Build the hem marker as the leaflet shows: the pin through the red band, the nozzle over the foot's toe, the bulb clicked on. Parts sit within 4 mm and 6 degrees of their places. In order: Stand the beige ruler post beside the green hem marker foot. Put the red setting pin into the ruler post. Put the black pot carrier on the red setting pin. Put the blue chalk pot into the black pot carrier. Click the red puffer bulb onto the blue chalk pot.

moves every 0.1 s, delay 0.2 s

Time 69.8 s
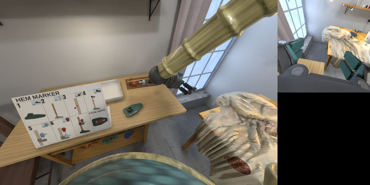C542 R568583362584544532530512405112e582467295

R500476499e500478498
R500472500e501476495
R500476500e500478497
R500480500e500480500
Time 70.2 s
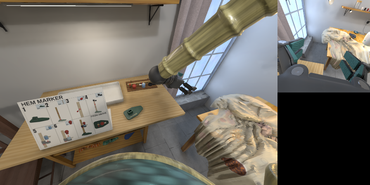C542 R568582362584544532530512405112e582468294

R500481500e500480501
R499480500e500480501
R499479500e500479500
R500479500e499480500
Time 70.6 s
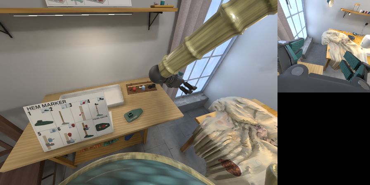C542 R568582362584544532530512405112e582467293

R500479500e500479500
R500479500e500479500
R499480500e500480501
R499480500e500480500
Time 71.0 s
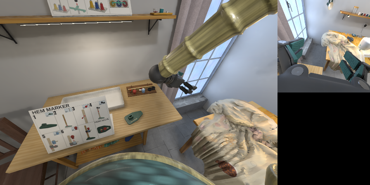C542 R568581362584544532530512405112e582466293

R500481500e500480500
R500480499e500480500
R500480499e500480500
R500480500e500480501
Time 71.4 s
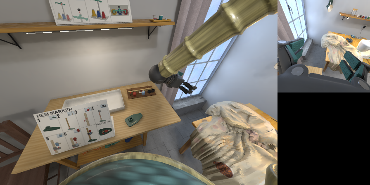C542 R568582362584544532530512405112e582467293

R499480500e499480501
R499480500e499480501
R500479500e500479500
R500478500e500479500
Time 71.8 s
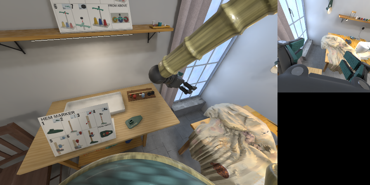C542 R568582362584544532530512405112e582467293

R500481500e500481502
R500486500e499483505
R500491500e499488505
hold
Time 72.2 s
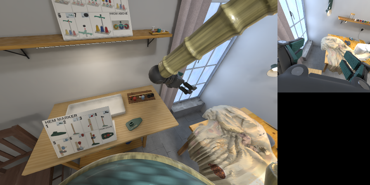C542 R568582362584544532530512405112e582467294

hold
hold
R499498500
hold
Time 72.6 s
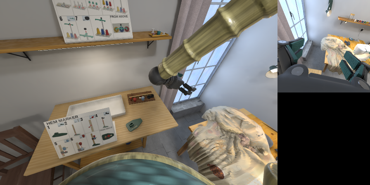C542 R568584362584544532530511405112e582467295

R499499500500500500491
R497503504500500501500
R494509511499500502484
R489518521498499504500
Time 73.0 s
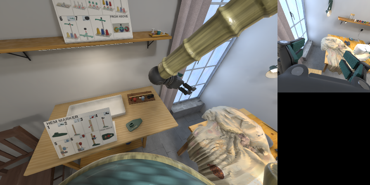C542 R568584362584544532530512405104e582467295

R483526531498498506491e498520530
R479532536498498507500e497525536
R478534538497499507491e495527537
R478534537497499507500e494528536
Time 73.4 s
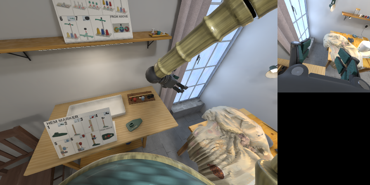C542 R562592372580551531530511405085e581472304

R477535537497498507491e494529535
R476535537498498507500e492530533
R476534538498499507491e491532532
R476534538497499506500e490533531
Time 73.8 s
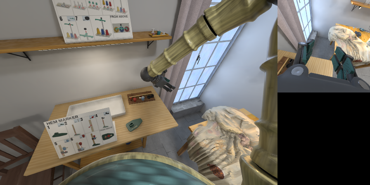C542 R552608389574560529530509405066e577485320

R476534537498499506492e488534530
R476535537498499506500e487535528
R476534537498500505491e486537527
R475535537498500505500e485539526
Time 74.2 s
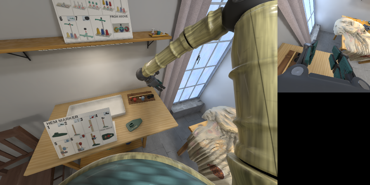C542 R540625407568569526529508405048e571503337

R475535536498500505491e484539525
R476535535498500504500e483541523
R476535535498500504500e481542521
R474536535498500504500e479545520
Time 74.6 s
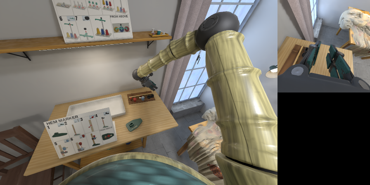C542 R531638421564574523528506404029e565516345

R474535535498500504500e478546518
R474536535498500503500e475550516
R475535535498501503500e472552514
R475535534498501503500e471554511
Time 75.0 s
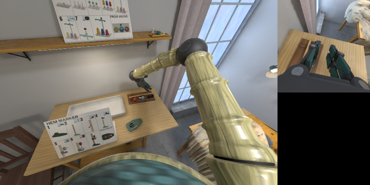C542 R519654436560578519526503404029e556536354

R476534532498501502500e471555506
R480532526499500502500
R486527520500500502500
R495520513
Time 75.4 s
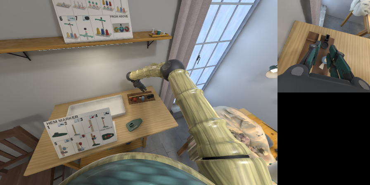C542 R508671451557581513524500403029e540566359

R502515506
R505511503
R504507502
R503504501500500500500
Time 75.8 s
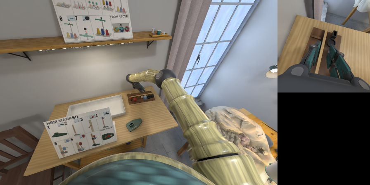C542 R507678455556582514523500403029e536575359

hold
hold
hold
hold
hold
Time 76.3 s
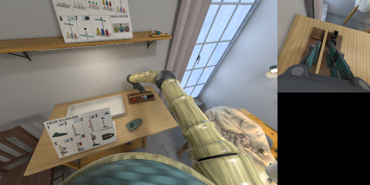C542 R508679455556582514523500403029e536576359

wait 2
R501504500
R503509500500499500500
R506515500
R508519501500499500500
R509520502e504517500
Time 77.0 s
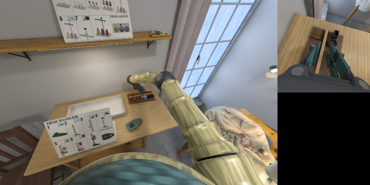C542 R509682455556582514524500403029e536577360

R509519502499499500500
R510515502
R509513501
R507509501
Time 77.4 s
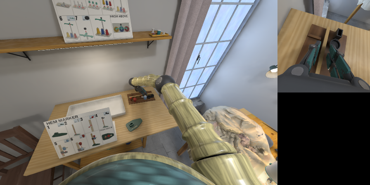C542 R513690456556582514525499403029e537584359

R504505501
R502502501
hold
hold
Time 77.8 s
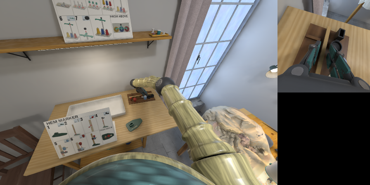C542 R516694457555582514525499403029e538587359

R499500499500500500471
hold
R500500500
hold
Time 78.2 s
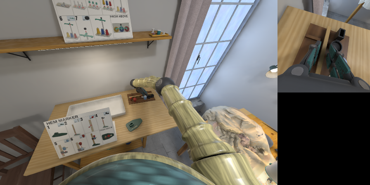C542 R515694457555582514525499403021e538587359

hold
hold
R500493500
R500485500
R500473500
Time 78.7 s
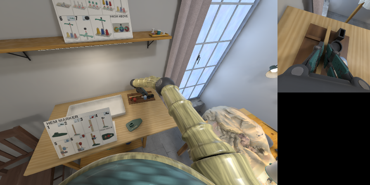C542 R516694457555582514525499403011e538586359

R499465499500500501500e512470503
R497464494499500503500e517467502
R496470487497499506500
R494478477495498511500
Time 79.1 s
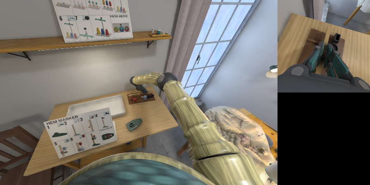C542 R515682457555582514526500403011e543574360

R490485468494497515500
R487488461493497517500e548471496
R486489458492497518500e550479495
R486490456491497519500e551484493
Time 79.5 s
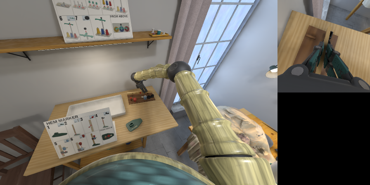C542 R512673445540591511530498405011e559558359

R486490455491497519500e551488491
R486490454491497519500e550493490
R487491455491497519500e548501490
R486491455491497519500e547506489
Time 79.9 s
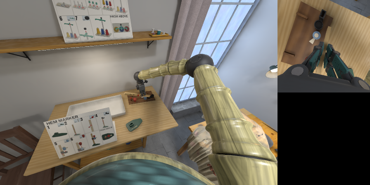C542 R507669429517598503535496406011e575553357

R485491455491497518500e544511489
R484492455491497518500e541516489
R483494457491497518500e538520489
R483495459491497519500e536525489
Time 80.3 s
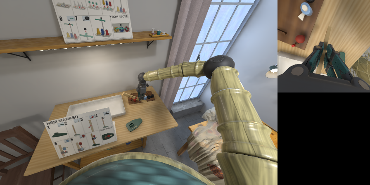C542 R500664407488599489541495409011e599555351

R485496460491496519500e533528489
R485498461491496518500e532533488
R485500462491496518500e529538488
R485501463491496518500e526539488
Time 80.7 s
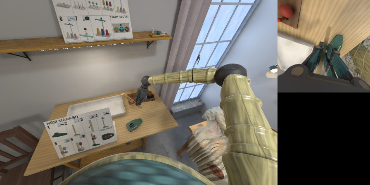C542 R494661391466591478546496412011e610562347

R485501463491496518500
R485500463491497518500
R486501464491497517500e517544487
R489502471492497514500e513541488
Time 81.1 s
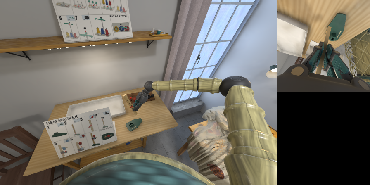C542 R488660375446577465553498415011e621577343

R491505478494497511500
R494508487496499507500
R497508494
R500505499500500501500
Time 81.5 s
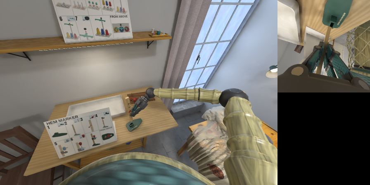C542 R483662362433559454557500418011e626595338

R500503500
hold
hold
hold
